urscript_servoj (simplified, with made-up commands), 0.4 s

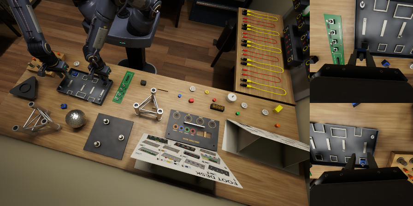R joints 1 47 -1 99 -33 38 18, 487 -201 99, 1 0 -100, 13 -99 0, 35. L joints -23 57 0 102 -34 34 50, 428 19 77, 0 0 -100, -6 -100 0, 25. Torso joints 578. Base. Camera 839 422 858, -39 -7 -92, -25 97 3
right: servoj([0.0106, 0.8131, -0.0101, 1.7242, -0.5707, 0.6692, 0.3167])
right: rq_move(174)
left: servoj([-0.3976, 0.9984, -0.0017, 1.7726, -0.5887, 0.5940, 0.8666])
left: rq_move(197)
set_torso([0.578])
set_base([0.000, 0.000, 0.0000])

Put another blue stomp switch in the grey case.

right: servoj([0.0533, 1.0505, 0.1166, 1.2250, -0.5588, 0.9467, -0.0579])
left: servoj([-0.4202, 1.0545, -0.0074, 1.7367, -0.5866, 0.5767, 0.8892])
left: rq_move(255)
